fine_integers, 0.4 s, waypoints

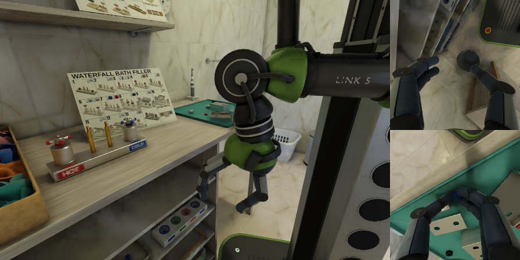R 156 -491 27, 1 0 -100, 81 58 1, 8, tips 0 -13 145, 12 12 146, -12 12 147. L 209 220 52, 38 0 -93, -93 0 -38, 60, tips 0 39 145, 12 -38 146, -12 -38 146. Base. Camera 193 521 314, 21 -91 -36, -98 -22 -2
15619,-49104,2718,14376,27866,94,806,0,-1312,14527,1152,1210,14633,-1152,1199,14676,20869,22023,5250,-20084,20152,-3961,5964,0,3893,14519,1151,-3782,14649,-1152,-3782,14649,0,0,0

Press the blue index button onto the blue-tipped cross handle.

28402,-40953,7536,9628,29855,149,0,0,-698,14314,1152,719,14453,-1152,611,14479,20850,22035,5245,-20086,20156,-3947,6050,0,3928,14513,1151,-3862,14652,-1152,-3862,14652,-1,0,-1
